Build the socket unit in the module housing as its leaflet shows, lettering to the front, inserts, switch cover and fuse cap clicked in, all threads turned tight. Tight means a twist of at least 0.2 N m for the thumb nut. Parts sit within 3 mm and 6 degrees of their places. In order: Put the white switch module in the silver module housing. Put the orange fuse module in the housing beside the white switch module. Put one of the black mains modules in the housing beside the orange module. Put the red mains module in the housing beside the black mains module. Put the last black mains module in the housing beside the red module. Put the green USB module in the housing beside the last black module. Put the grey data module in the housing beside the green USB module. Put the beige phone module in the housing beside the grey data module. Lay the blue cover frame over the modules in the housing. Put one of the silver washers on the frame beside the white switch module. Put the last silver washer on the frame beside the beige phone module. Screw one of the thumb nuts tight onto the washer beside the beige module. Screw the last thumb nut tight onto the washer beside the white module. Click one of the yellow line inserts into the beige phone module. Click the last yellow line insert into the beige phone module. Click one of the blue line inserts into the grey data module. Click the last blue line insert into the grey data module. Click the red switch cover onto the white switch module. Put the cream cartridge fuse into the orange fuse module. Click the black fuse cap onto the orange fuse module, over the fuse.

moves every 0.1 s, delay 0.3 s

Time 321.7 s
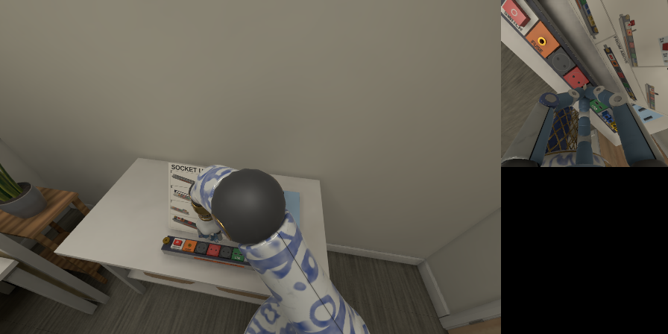C543 R464671340501600499596499526002t500492646i508505646m492504646e499555289

R483508501
R494506501501499501500
R497503500
hold
Ri493495496m508496496
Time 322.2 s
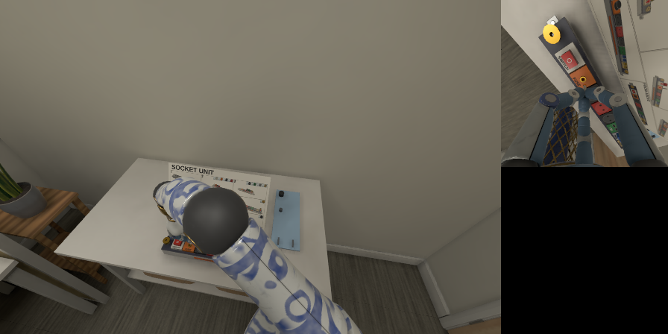C543 R442674340500600499594500535002t500492646i508505646m492504646e488565291

hold
hold
hold
R501502500498500501500
R502505500497500502500
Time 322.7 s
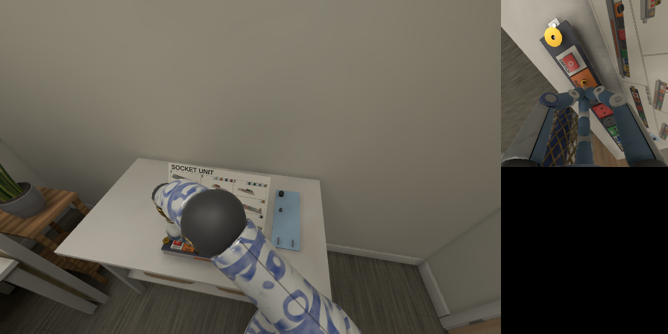C543 R441675340500600500593500535002t500492646i508505646m491504646e488566291

R502506500498500502500
R501506500
R500507500
R500508500
hold
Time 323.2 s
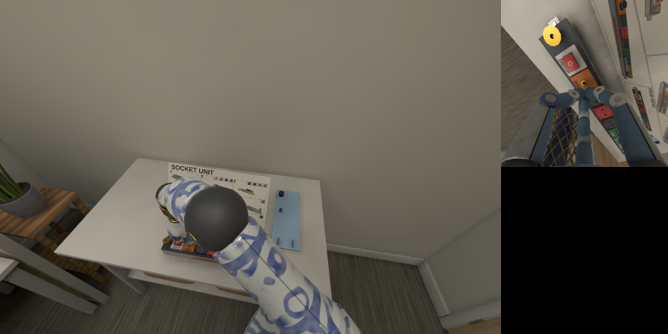C543 R442677340498600497593503535002t500492646i508505646m492504646e488566292

R500501500
hold
hold
Ri493495496m509497496
hold
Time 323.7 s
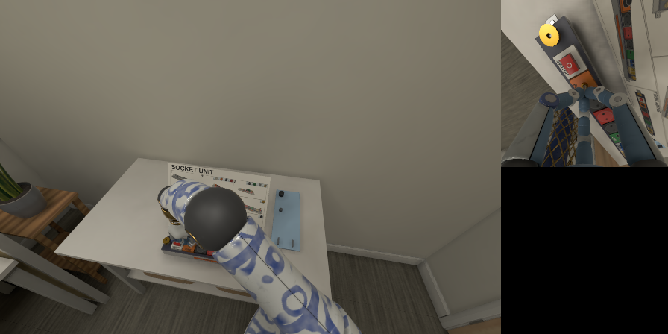C543 R442679340498600497593503535002t500492646i508505646m492504646e488568293

hold
R500504500
R500509500
R500511500
R500510499
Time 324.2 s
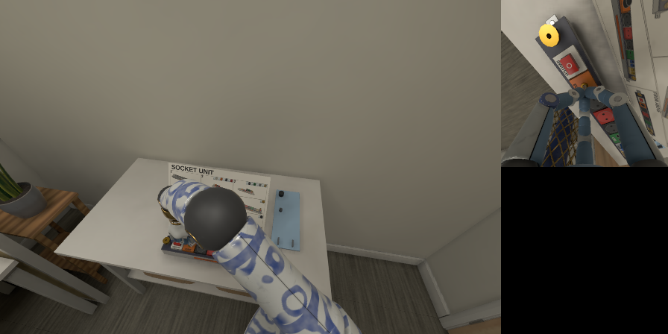C543 R442679340498600497593503535002t500492646i508504646m492505647e488568293

R500506500
R501502500t500506497m508495495
R501500500
hold
hold
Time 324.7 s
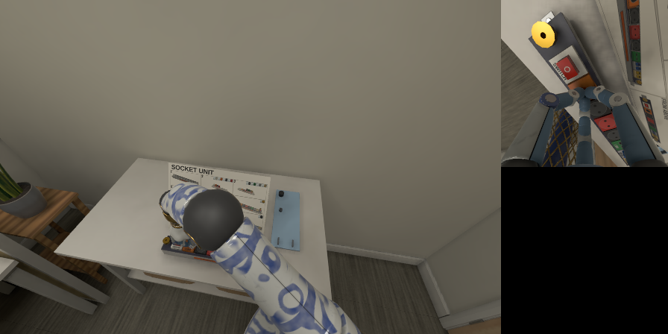C543 R441684340498600497593503535002t500492646i508504646m492505647e486570295

Rt500503499i496498498m504498498
R500499500t500501500i499500500m500500501
Rt500499500i501500500m499501500
Rt500498500i502501500m499501500
Rt500498499m499501499
